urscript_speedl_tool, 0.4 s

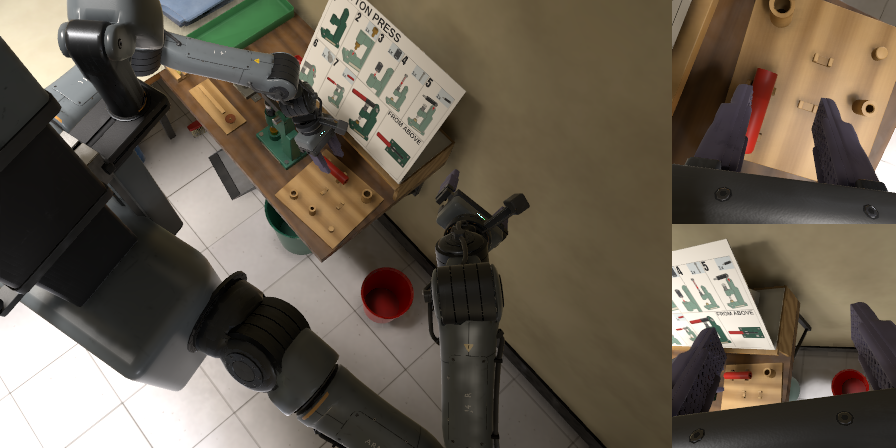R 262 822 373, 32 59 74, 80 26 -55, 94. L 18 1176 632, 38 90 -24, -58 3 -81, 46. Base. Camera 1310, 2 93 36, 100 -3 0

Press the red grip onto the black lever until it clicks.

speedl(in_tool([0.000, 0.000, 0.000, 0.00, 0.00, 0.00]), a=5) # right
rq_move(0) # right
speedl(in_tool([-0.050, -0.056, 0.105, -0.18, -0.27, 0.27]), a=5) # left
rq_move(129) # left
set_base([0.000, 0.000, 0.000])
